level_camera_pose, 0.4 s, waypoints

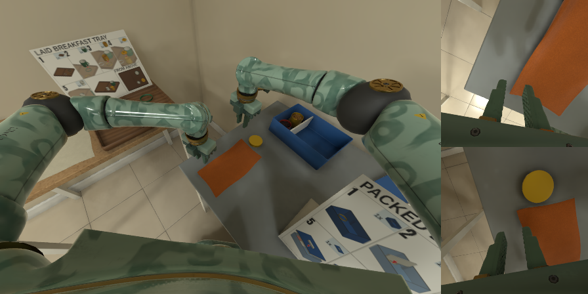R 90 434 435, 1 100 2, 65 1 -76, 24. L -71 483 293, 0 100 -1, 82 0 -57, 25. Base. Head 7 54. Camera 551, 0 81 58, 100 0 0
R522609359501600502565501424024 L482621323500600499582500443025 B500500500 E500500

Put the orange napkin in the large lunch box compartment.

R545607356501600502558501418024 L490620323500600499595500470025
